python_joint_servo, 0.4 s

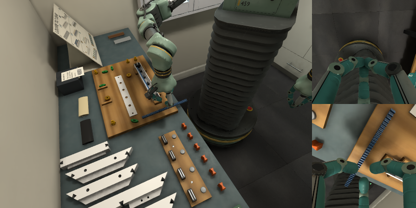R joints 73 30 -75 78 112 -115 -149, 578 -190 834, 0 0 -100, -60 -80 0, 23, tips 0 -20 133, 17 10 132, -17 9 132. L joints 87 63 -125 138 -143 79 50, 290 288 763, 0 0 -100, 99 -16 0, 0, tips 0 8 147, 7 -3 147, -6 -4 147. Torso joints 324. Base. Camera 970 49 1368, -52 -38 -77, -51 86 -8
right.servo_j([1.282, 0.518, -1.301, 1.370, 1.959, -1.999, -2.600])
right.gripper.move(0.023)
right.move_thumb(0.000, -0.020, 0.133)
right.move_index(0.017, 0.010, 0.132)
right.move_middle(-0.017, 0.009, 0.132)
left.servo_j([1.522, 1.108, -2.180, 2.416, -2.501, 1.383, 0.875])
left.gripper.move(0.000)
left.move_thumb(0.000, 0.008, 0.147)
left.move_index(0.007, -0.003, 0.147)
left.move_middle(-0.006, -0.004, 0.147)
torso.move(0.324)
base.move(0.000, 0.000, 0.000)

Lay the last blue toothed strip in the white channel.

right.servo_j([1.281, 0.556, -1.290, 1.345, 1.961, -1.996, -2.610])
right.move_middle(-0.017, 0.010, 0.133)
left.servo_j([1.522, 1.107, -2.180, 2.415, -2.500, 1.382, 0.873])
left.move_thumb(0.000, 0.004, 0.145)
left.move_index(0.002, -0.001, 0.144)
left.move_middle(-0.002, -0.001, 0.144)
base.move(-0.013, -0.005, 0.043)
